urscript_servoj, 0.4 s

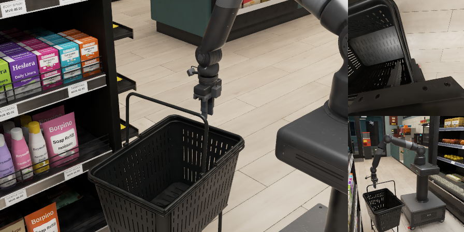R joints 8 65 4 93 -9 23 -10, 633 -52 566, 0 0 -100, 22 -98 0, 27. Camera -465 1041 1386, 67 -57 -47, -66 -76 -2
servoj([0.1427, 1.1289, 0.0703, 1.6236, -0.1591, 0.3946, -0.1832])
rq_move(193)

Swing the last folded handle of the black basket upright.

servoj([0.1411, 1.1486, 0.0676, 1.6115, -0.1599, 0.3830, -0.1826])
